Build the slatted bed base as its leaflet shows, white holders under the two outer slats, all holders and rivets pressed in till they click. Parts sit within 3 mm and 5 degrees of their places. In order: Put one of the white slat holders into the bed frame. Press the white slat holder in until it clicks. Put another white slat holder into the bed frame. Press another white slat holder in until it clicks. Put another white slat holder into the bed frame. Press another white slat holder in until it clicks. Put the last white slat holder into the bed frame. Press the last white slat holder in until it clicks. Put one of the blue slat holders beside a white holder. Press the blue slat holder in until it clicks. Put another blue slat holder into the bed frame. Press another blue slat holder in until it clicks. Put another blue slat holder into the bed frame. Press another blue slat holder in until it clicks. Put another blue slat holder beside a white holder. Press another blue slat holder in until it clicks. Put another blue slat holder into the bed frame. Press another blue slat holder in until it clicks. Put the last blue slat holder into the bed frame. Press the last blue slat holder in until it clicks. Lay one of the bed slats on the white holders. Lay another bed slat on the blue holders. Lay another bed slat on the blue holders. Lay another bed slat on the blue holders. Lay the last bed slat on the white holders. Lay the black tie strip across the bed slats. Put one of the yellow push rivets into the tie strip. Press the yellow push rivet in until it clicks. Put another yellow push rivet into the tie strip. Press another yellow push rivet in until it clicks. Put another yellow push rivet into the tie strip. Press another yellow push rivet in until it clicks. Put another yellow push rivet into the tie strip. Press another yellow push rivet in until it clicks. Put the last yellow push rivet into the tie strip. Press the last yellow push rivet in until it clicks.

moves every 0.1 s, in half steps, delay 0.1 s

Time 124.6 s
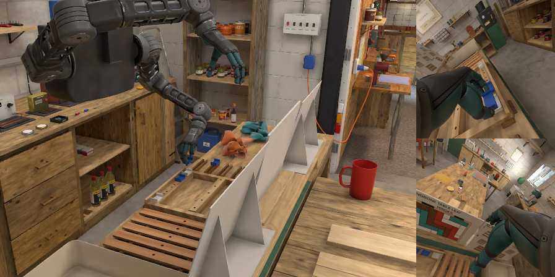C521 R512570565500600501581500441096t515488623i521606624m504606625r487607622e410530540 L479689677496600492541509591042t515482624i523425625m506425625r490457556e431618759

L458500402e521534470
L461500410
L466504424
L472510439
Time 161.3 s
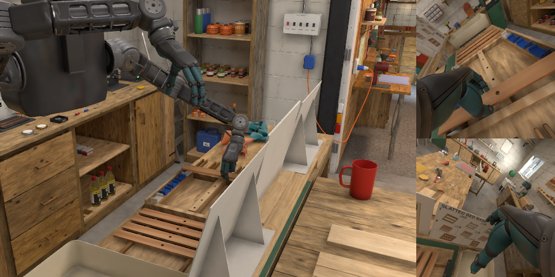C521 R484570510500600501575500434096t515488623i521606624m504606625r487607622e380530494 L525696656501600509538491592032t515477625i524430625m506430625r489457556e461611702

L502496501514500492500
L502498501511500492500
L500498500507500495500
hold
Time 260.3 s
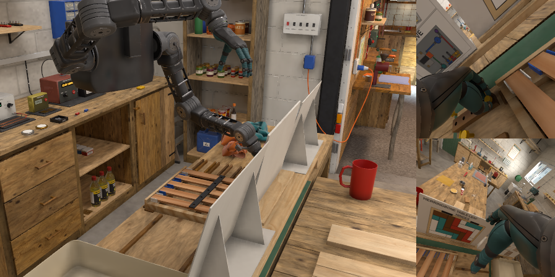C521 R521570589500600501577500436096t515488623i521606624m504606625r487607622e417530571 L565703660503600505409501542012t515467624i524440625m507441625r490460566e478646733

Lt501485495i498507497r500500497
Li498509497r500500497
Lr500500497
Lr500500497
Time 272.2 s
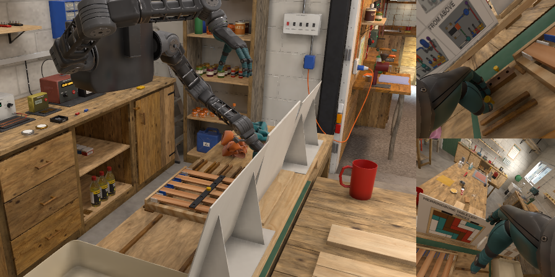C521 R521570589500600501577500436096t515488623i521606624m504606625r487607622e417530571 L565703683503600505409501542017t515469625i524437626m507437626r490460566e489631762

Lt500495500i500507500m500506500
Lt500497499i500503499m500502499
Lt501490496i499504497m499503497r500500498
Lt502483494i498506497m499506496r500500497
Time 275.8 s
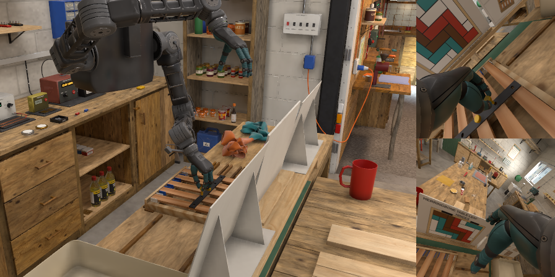C521 R521570589500600501577500436096t515488623i521606624m504606625r487607622e417530571 L497690614505600504418502557010t515466624i524442626m507441625r489457556e473648718

hold
L500500500
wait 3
L498502499503500495500
L496504498505500491500
L496506498
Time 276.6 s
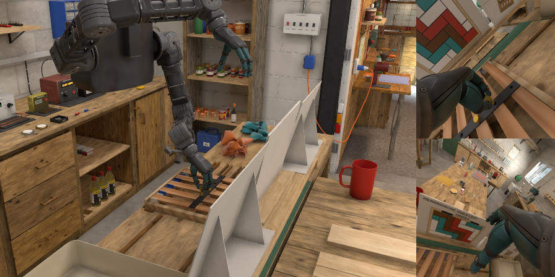C521 R521570589500600501577500436096t515488623i521606624m504606625r487607622e417530571 L497691614506600505418502557010t515466624i524442626m507441625r489457556e473648718

L498506499
L499506502
L500508500
L500510500
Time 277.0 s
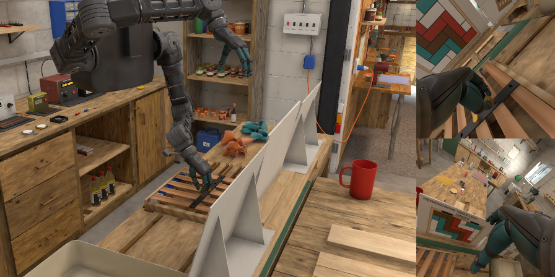C521 R521570589500600501577500436096t515488623i521606624m504606625r487607622e417530571 L496692614509599506418504557010t515466624i524442626m507441625r489457556e473648717

L503510499
L503508499
L503508499
hold
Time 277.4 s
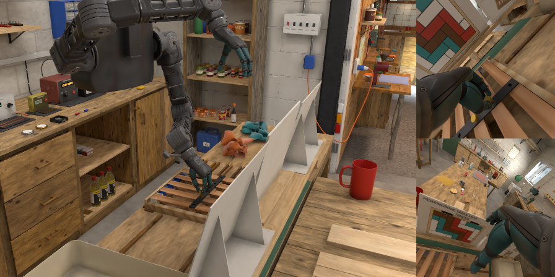C521 R521570589500600501577500436096t515488623i521606624m504606625r487607622e417530571 L497694614509599506418504557010t515466624i524442626m507441625r489457556e472648717

hold
hold
L499506502
L499510502
L499514502
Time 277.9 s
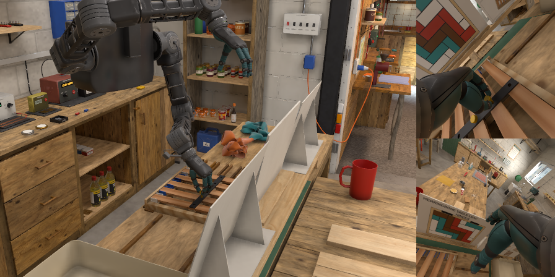C521 R521570589500600501577500436096t515488623i521606624m504606625r487607622e417530571 L497694614509599506418504557010t515466624i524442626m507441625r489457556e472648717

L499516502
L499516502
L499514502
L499514502
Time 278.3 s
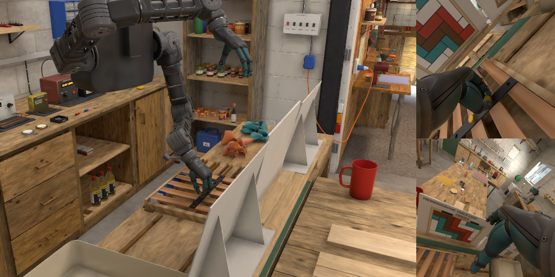C521 R521570589500600501577500436096t515488623i521606624m504606625r487607622e417530571 L497696614509599506418504557010t515466624i524442625m507441625r489457556e472648717

L499514502t502488496i499507497m499506497
L499508502t501496499i500502499m500502499
L498504504t500501500i500498500m500499500
L498500504t500503500i500496501m501496501
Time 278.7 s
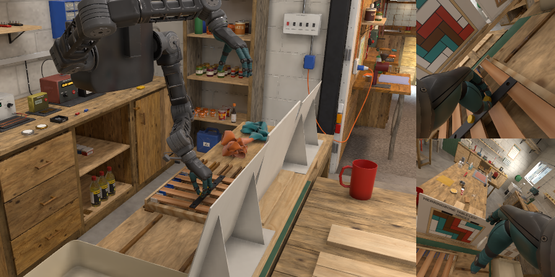C521 R521570589500600501577500436096t515488623i521606624m504606625r487607622e417530571 L497697613509599506418504557010t514467624i524443625m506441625r489457556e472648717

L499496502t500504500i500495500m500495500
L500484500502500501500t501506500i500491500m500493500r500502504
L503472499503500504500t501504500r500501505
L510472494i500496500m500497500r501501505
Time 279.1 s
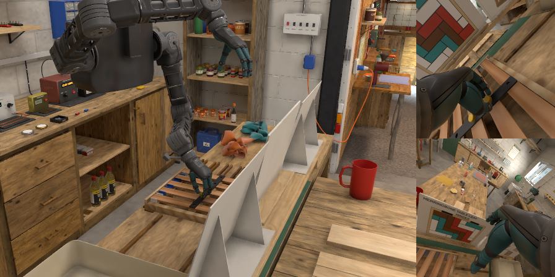C521 R521570589500600501577500436096t515488623i521606624m504606625r487607622e417530571 L497695614508599507418503557020t514471624i524436625m506435625r489458557e472648717

L517482489r501501506
L519490486502500501500i500501500m500501500
L519498486r500501504
L514510492
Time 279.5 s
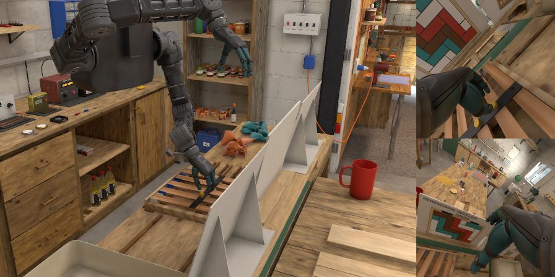C521 R521570589500600501577500436096t515488623i521606624m504606625r487607622e417530571 L500691612507599508418501557026t515473624i524432625m506433625r490460564e474648715

L505518498
L500522500
L497522501
L499526502
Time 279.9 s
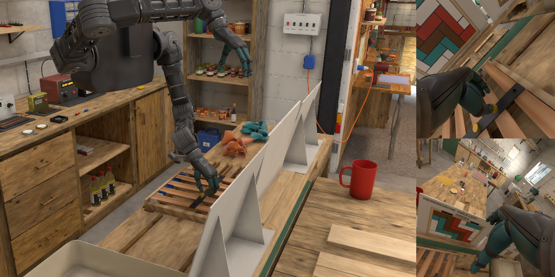C521 R521570589500600501577500436096t515488623i521606624m504606625r487607622e417530571 L501693611507599508418501558026t514474624i524433625m506433625r490460566e474648713

L499530506
L500526504t503498501e504500505
hold
L499522506
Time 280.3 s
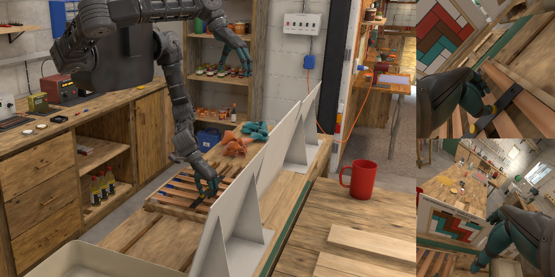C521 R521570589500600501577500436096t515488623i521606624m504606625r487607622e417530571 L501695610506600508418501558027t512475624i524433625m506433625r490460566e474647713

Lt505496500
Lt506496500
Lt507496500
L498520508t507496500
L498514508t508495500
L499506506
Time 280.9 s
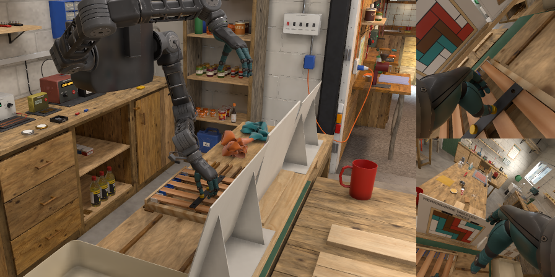C521 R521570589500600501577500436096t515488623i521606624m504606625r487607622e417530571 L501695610506599508418500558027t512475624i524433625m506433625r490460566e474647713

L498498504t508496500
L501492503
L511492513496494498500t502499500
L527496529496486500500t496502500
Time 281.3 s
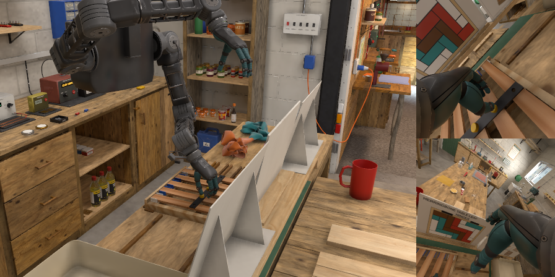C521 R521570589500600501577500436096t515488623i521606624m504606625r487607622e417530571 L501695611506599508418500558023t520471624i524433625m506433625r490460566e474648713

L544498545494478499500t495503500e519496536
L557498554492472498500e522496542
L569500565492468498500t498501500
L570502573491466500500
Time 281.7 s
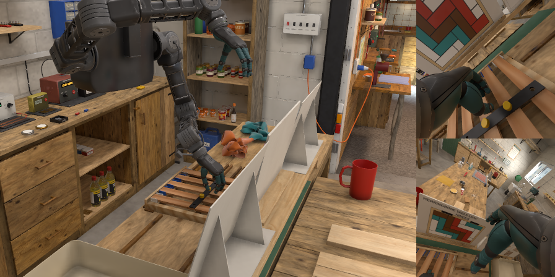C521 R521570589500600501577500436096t515488623i521606624m504606625r487607622e417529571 L510694619506600505411504545025t516473624i524433625m506433625r490460566e477647720

L573500575492464498500
L575500576492464498500
L574502573492464498500e504494539
L574500573489462499500e507492538
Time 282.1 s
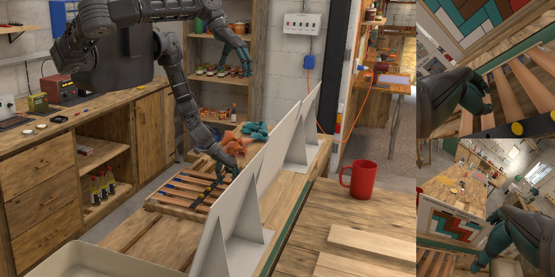C521 R521570589500600501577500436096t515488623i521606624m504606625r487607622e417530571 L524694634506600500403506521025t515473624i524433625m506433625r490460566e477647730

L574500573489462499500
L573500575492464498500
L573502575492464498500
L574500573492464498500
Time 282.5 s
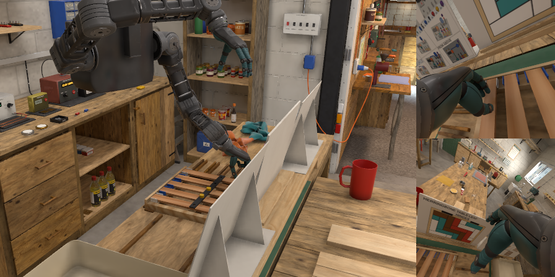C521 R521570589500600501577500436096t515488623i521606624m504606625r487607622e417529571 L540694649508600494400507495025t515473624i524433625m506433625r490460566e478646737

L572500572492464498500e508494518
L571500574492464498500e510494515
L573500575490462497500e509494512
L574500573489464499500
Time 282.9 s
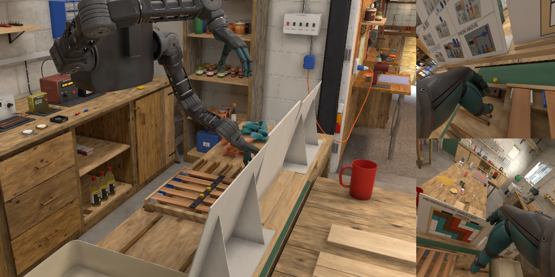C521 R521570589500600501577500436096t515488623i521606624m504606625r487607622e417530571 L555694664511599490405507469025t515473624i524433625m506433625r490460566e479645741

L574500573491464500500
L574498573492464498500
L569500570492464498500
L564502567492466498500e521494495
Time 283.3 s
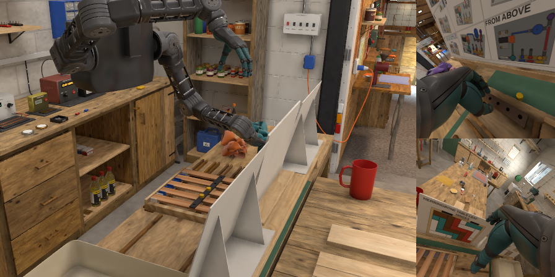C521 R521570589500600501577500436096t515488623i521606624m504606625r487607622e417529571 L571693679515598486417505445025t515473624i524433625m506433625r490460566e481644741

L558500557494472499500
L549500548494476499500
L539508533496482498500
L531518519498488499500
